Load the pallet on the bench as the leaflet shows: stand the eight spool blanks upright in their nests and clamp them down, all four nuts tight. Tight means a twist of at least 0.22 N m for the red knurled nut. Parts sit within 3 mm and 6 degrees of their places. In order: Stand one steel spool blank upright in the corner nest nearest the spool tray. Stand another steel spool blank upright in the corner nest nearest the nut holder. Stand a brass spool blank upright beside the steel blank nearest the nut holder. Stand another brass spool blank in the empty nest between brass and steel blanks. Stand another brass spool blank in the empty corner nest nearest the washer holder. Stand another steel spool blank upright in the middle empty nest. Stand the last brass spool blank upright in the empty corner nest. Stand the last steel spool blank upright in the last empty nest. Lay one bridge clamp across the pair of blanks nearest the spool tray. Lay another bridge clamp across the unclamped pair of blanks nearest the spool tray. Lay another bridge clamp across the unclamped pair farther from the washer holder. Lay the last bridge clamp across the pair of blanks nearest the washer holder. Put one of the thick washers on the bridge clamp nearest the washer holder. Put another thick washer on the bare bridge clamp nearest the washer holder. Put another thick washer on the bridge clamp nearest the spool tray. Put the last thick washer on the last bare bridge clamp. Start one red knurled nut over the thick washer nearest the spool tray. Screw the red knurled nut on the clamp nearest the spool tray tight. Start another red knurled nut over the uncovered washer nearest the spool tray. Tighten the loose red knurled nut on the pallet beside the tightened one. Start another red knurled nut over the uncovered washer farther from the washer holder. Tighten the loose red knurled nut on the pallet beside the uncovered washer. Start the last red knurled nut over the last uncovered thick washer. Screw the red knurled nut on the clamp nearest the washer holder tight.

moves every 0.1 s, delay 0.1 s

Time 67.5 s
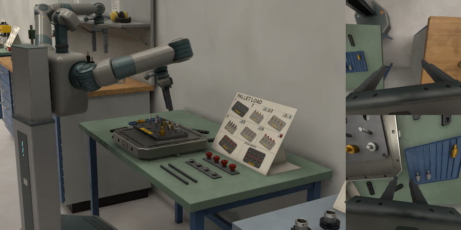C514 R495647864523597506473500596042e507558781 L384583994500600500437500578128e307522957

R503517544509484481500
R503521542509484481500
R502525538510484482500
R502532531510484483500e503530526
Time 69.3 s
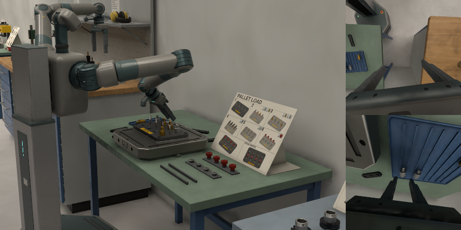C514 R497665886551579535443500582042e508573802 L384583994500600500437500578128e307523957

R500499499
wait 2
R501506498
R502513497
R502517496
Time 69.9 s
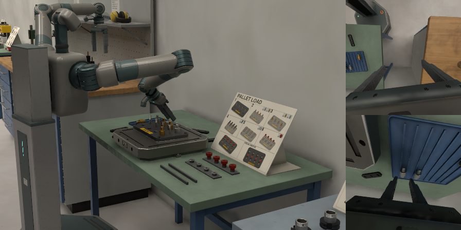C514 R497666886551579535443500582042e508573802 L384583994500600500437500578128e307523957

R502517497
R501516497
R500514498
R500510499
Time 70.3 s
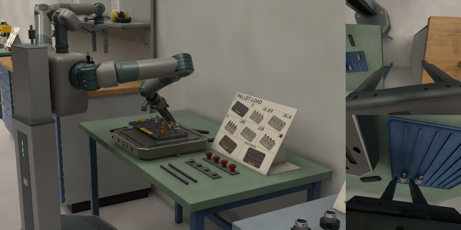C514 R498672885551579535443500582042e509578802 L384583994500600500437500578128e307523957

hold
hold
hold
R499499499500499500460
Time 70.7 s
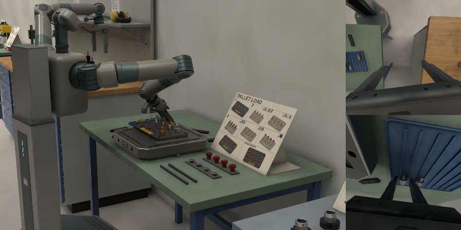C514 R498674885551579535443500582042e509580802 L384583994500600500437500578128e307523957

R499499499500499500460
R500499499500500500463
hold
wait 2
R499486498499500502500
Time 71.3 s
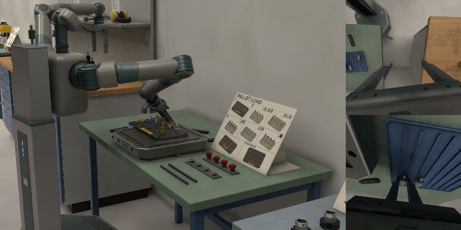C514 R498674885551579535443500582025e509580802 L384583994500600500437500578128e307523957

R499473498497500504500
R499458495493501509500
R498448491490501514500e493447483
R496443486488502518500
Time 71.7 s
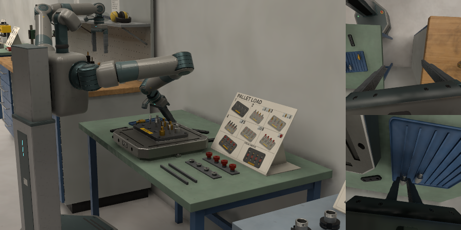C514 R498668884547582533443500582025e509574800 L384583994500600500437500578128e307523957

R493441480487502520500
R489443472486502521500
R487447465486502521500
R484453458486501522500
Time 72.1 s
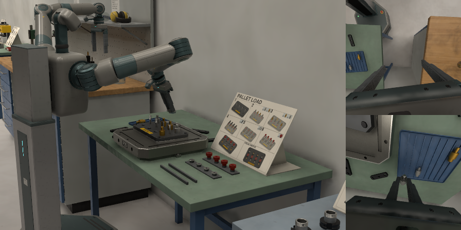C514 R496650879530593519445500583025e506557792 L384583994500600500437500578128e307522957

R483459453486501522500
R482466448486501522500
R481472445486502522500e499498467
R480478442486502522500e499502469
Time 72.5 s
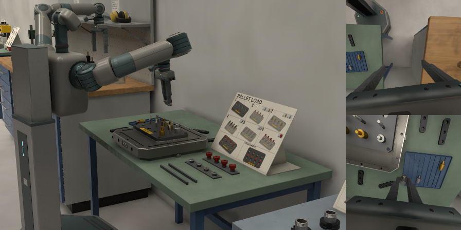C514 R491636865507600505446500584025e504552780 L384583994500600500437500578128e307522957

R480483440485502522500e500506469
R480489438485502522500e501511470
R480493438485501522500e502515470
R480498438486501522500e502518470
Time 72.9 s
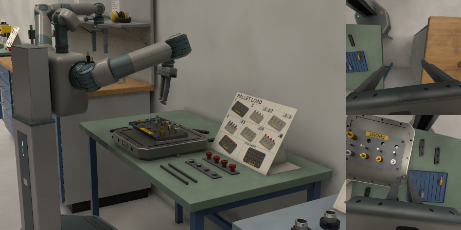C514 R485631847483598490448499586025e504553769 L384583994500600500437500578128e307523957

R480502438486502522500e502522470
R480506438486502522500e502526470
R480511438486502522500e501527471
R480516440486502522500e501530474
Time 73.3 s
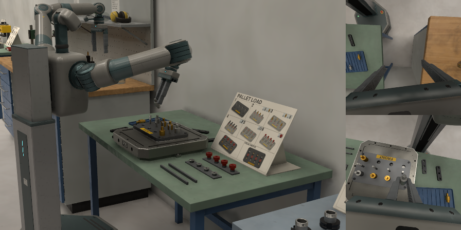C514 R478631828460589477450499587025e504559759 L384583994500600500437500578128e307522957

R481522443486502522500e501532476
R484532451487501522500e503534485
R487539461488501520500e505534495
R492533475492501514500e505526503
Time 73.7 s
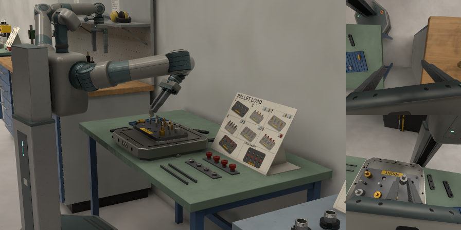C514 R472638810439572467452500588025e504569750 L384583994500600500437500578128e307523957

R495521487
hold
R498503498
hold
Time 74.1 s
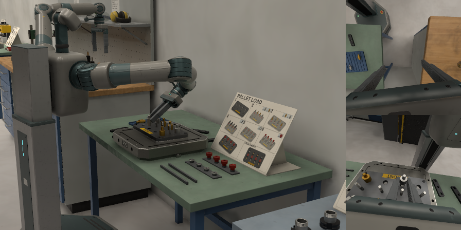C514 R470646804430562463453500588025e505576750 L384583994500600500437500578128e307522957

hold
hold
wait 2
R498499500
hold
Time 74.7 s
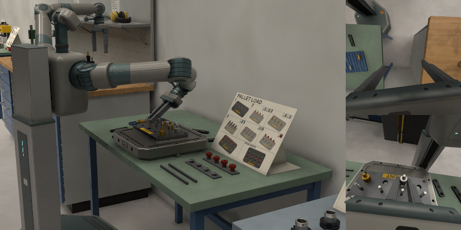C514 R470647804430562463453500588025e505576750 L384583994500600500437500578128e307522957

hold
hold
R499502500
R499505500
R499509499
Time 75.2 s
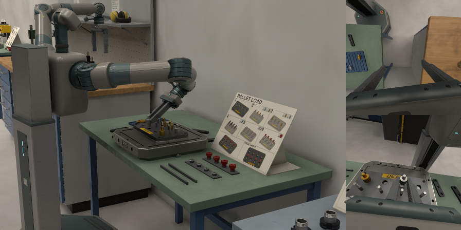C514 R470647804430562463453500588025e505576750 L384583994500600500437500578128e307522957

R499511499
R499513499
R499512500
R499510500
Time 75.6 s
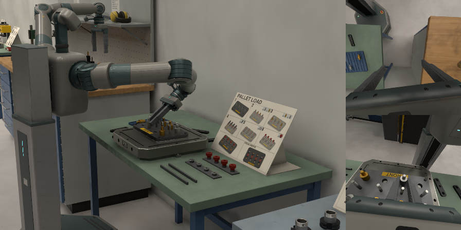C514 R470651804430562463453500588025e506577751 L384583994500600500437500578128e307522957

hold
hold
hold
R499500500500500500511
hold
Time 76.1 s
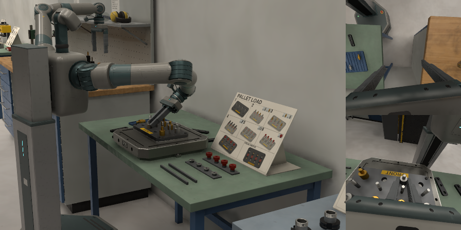C514 R470653804431562463453500588025e506579751 L384583994500600500437500578128e307522957

hold
R499499499
R499499499
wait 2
R499486499
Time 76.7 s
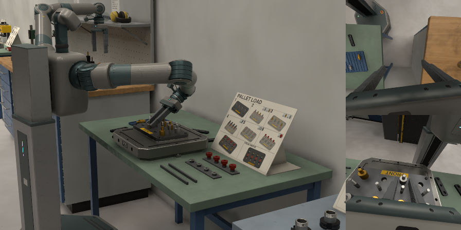C514 R469653804430561463453500588036e506579751 L384583994500600500437500578128e307522957

R499473501501500499500e498488499
R497463511503499495500e497477500
R494462524505499491500
R491470540508499486500
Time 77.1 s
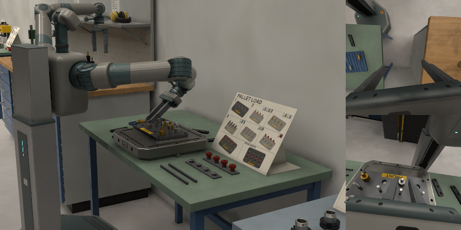C514 R469645806432564464452500588036e505575750 L384583994500600500437500578128e307522957

R488480552510499482500
R487489560512498480500e503471540
R486495563513498479503e502470546
R486498565513498479500e500469550
